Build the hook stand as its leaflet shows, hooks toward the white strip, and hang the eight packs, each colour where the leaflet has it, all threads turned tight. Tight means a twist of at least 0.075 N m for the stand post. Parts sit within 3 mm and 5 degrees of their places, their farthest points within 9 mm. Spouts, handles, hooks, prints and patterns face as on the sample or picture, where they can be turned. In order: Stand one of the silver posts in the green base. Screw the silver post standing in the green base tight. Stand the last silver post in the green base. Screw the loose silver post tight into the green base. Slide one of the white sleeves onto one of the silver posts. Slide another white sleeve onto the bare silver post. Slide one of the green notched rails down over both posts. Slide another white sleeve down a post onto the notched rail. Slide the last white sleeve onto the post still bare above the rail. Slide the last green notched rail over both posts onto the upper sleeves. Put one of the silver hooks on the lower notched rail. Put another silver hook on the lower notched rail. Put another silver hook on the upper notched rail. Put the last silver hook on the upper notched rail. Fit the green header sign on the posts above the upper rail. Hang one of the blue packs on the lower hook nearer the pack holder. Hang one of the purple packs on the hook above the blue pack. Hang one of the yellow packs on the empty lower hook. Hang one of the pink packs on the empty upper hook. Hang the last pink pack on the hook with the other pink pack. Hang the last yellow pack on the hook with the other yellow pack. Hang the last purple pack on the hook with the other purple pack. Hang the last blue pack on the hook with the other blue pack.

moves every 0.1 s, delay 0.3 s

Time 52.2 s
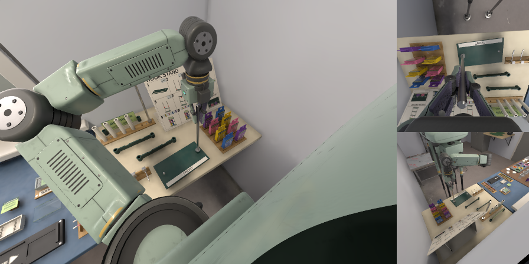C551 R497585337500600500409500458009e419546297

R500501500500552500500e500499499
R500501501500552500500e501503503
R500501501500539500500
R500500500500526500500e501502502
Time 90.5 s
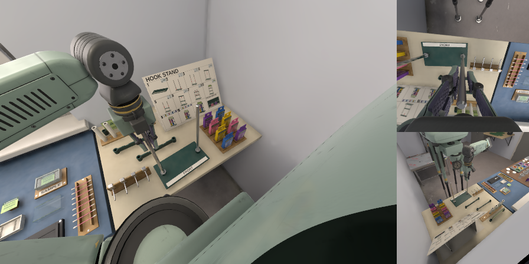C551 R459584309500600500428500430018e407537236

R500500500500444500500e500500500
R500500500500447500500e506490495
R500500500500467500500
R500499500500487500500
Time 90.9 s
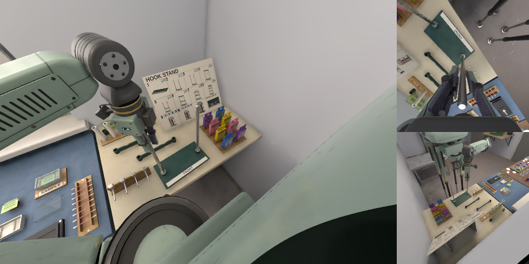C551 R459585309500600500503500400018e407537236

R500500500
R500500500500500500482
R500500500
hold
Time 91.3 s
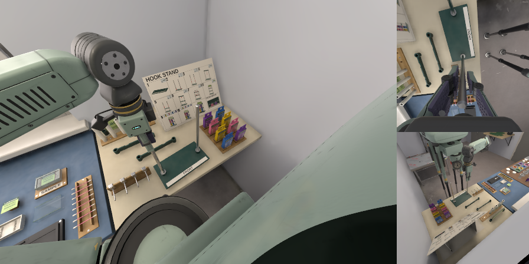C551 R459584309500600500542500409018e409533234

hold
hold
hold
hold
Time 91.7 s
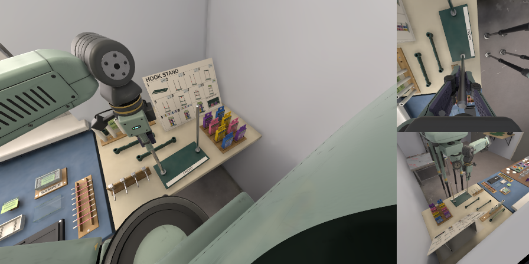C551 R459585309500600500542500409011e409533234

hold
hold
hold
R500500500500523500500
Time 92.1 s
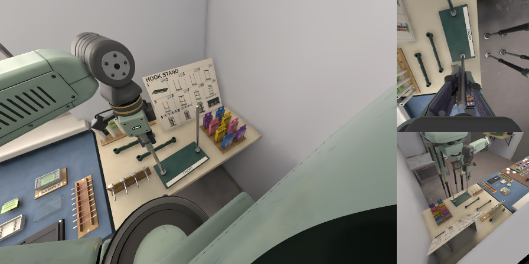C551 R459585309500600500542500409009e409533234

R499500500500546500500e483532519
R499500500500555500500
R499500500500556500500e488528518
R499500500500557500500e496511508
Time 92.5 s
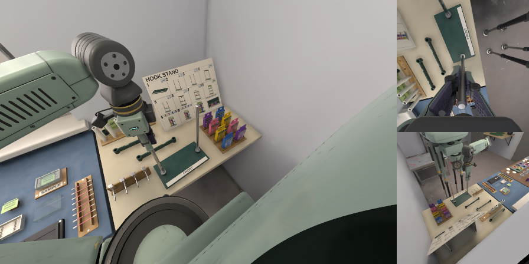C551 R459585309500600500520500402009e408535235

R499500500500557500500e499503503
R500500500500557500500e501499501
R500500501500557500500e500500501
R499500500500557500500e501500501
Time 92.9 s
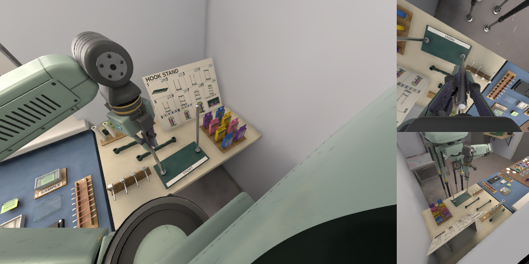C551 R459584309500600500443500418009e403547242

R499500500500556500500e500500501
R500500500500556500500e501498500
R500500501500557501500e500499502
R500500500500557500500e501499501
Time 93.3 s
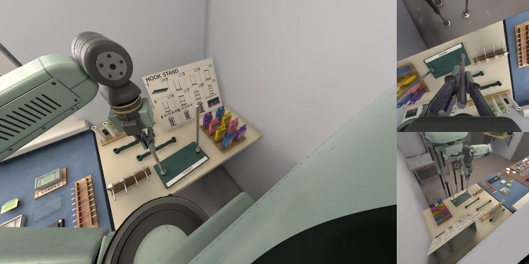C551 R459584309501600500401501487009e402547242

R500500500500557500500e500500501
R500500500500556500500e500500500
R500500500500555500500e499502502
R500500500500541500500e500500500
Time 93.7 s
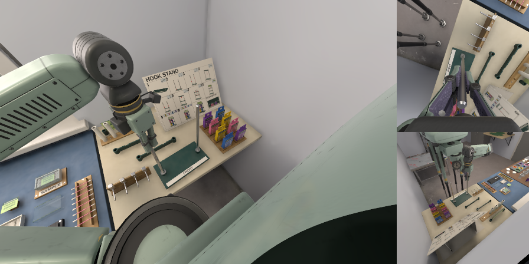C551 R459585309500600500424501564009e402547242

R500500500500527500500e500500500
R500500500500520500500e501497498
R500500500500519500500e501496497
R500500500501518500500
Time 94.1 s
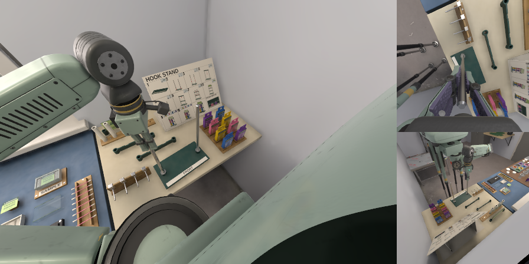C551 R459584309500600500481501598009e402547243

R500500500500521500500e498505503
R500500500500534500500e500500500
R500500500500548500500e500499499
R500500500500555500500e500499499
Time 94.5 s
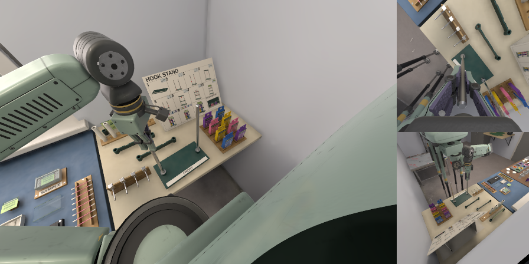C551 R459584309500600500509500600009e402547243

R500500500500556500500e501497498
R500500500500556500500e500498498
R500500500500557500500e498503501
R499500500500557500500e497507503
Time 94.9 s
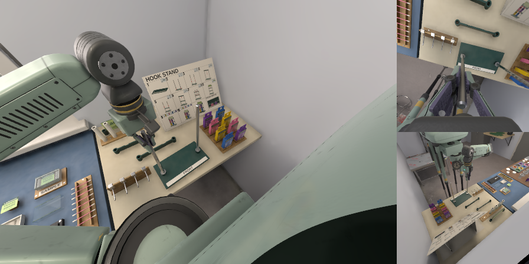C551 R459584309500600500571500571009e402547243

R499500500500553500500e496510505
R499500500500533500500e498506503
hold
hold
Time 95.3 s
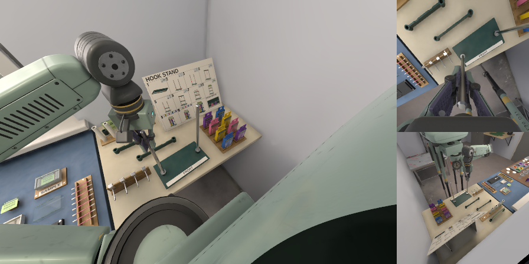C551 R459585309500600500600500495009e402548243

R499500500500500500500
hold
hold
R499500500500499500510
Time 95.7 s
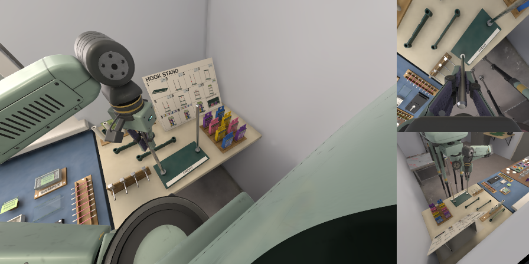C551 R459584309500600500597500475009e402549244

R500500500500499500509
hold
R500500500
R500500500500496500500
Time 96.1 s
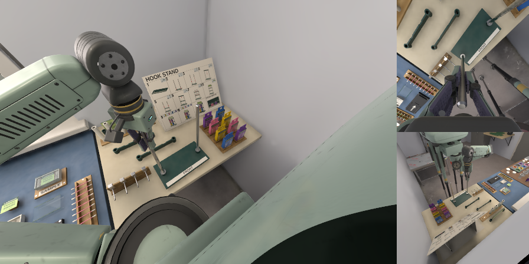C551 R459584309500600500597500475011e402549244

R500500500500477500500
R500500500500456500500e511471480
R500500500500445500500
R500500500500443500500e511477485
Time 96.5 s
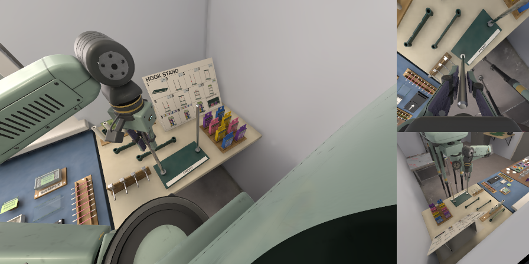C551 R459584309500600500598500481018e402549244

R500500501501444500500e503494495
R499500501501443500500e500500498
R499500500500443500500e499502500
R500500500500443500500e501499499
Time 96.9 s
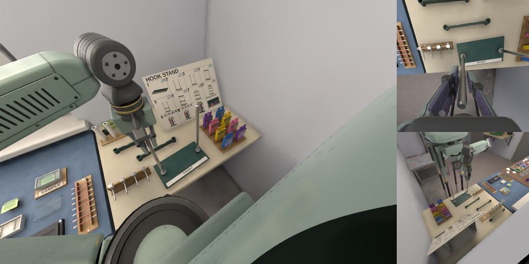C551 R459585309500600499583500556018e407537237

R500500500500444500500e500500500
R500500500500443500500e500499499
R500500500500444500500e500499499
R500500500500443500500e499502500
